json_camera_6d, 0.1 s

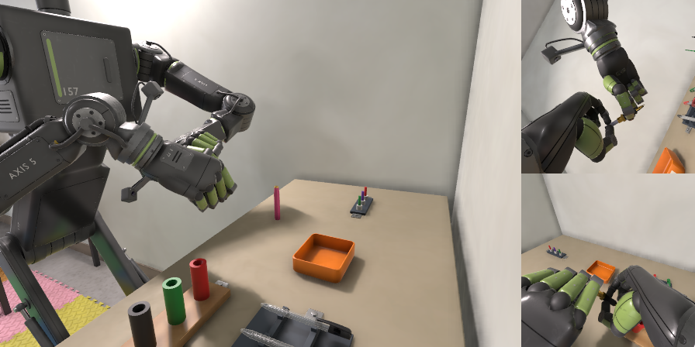R -77 45 517, 23 64 73, 94 6 -35, 1, tips 19 32 108, 19 51 107, 6 45 63, -10 43 56, -22 42 50. L -65 -1 538, 90 40 -19, -11 62 78, 0, tips 19 -36 107, 20 -52 108, 7 -43 68, -10 -41 60, -21 -40 55. Base. Camera 1087, -4 -96 -27
{"right": {"position": [-0.077, 0.045, 0.517], "rotation": [0.264, -0.763, 0.590, 0.937, 0.057, -0.346], "gripper": 0.001, "thumb": [0.019, 0.032, 0.108], "index": [0.019, 0.051, 0.107], "middle": [0.006, 0.045, 0.063], "ring": [-0.010, 0.043, 0.056], "little": [-0.022, 0.042, 0.050]}, "left": {"position": [-0.065, -0.001, 0.538], "rotation": [-0.429, 0.674, -0.601, -0.109, 0.622, 0.776], "gripper": 0.000, "thumb": [0.019, -0.036, 0.107], "index": [0.020, -0.052, 0.108], "middle": [0.007, -0.043, 0.068], "ring": [-0.010, -0.041, 0.060], "little": [-0.021, -0.040, 0.055]}, "base": [0.000, 0.000, 0.000]}

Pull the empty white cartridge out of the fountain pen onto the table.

{"right": {"position": [-0.077, 0.048, 0.513], "rotation": [0.271, -0.760, 0.591, 0.935, 0.062, -0.350], "gripper": 0.000, "thumb": [0.019, 0.045, 0.099], "index": [0.023, 0.034, 0.094], "middle": [0.006, 0.045, 0.063], "ring": [-0.010, 0.043, 0.056], "little": [-0.021, 0.042, 0.051]}, "left": {"position": [-0.063, -0.005, 0.542], "rotation": [-0.426, 0.674, -0.603, -0.110, 0.623, 0.774], "gripper": 0.000, "thumb": [0.019, -0.049, 0.099], "index": [0.022, -0.040, 0.100], "middle": [0.007, -0.043, 0.068], "ring": [-0.010, -0.041, 0.061], "little": [-0.021, -0.041, 0.055]}, "base": [0.000, 0.000, 0.000]}
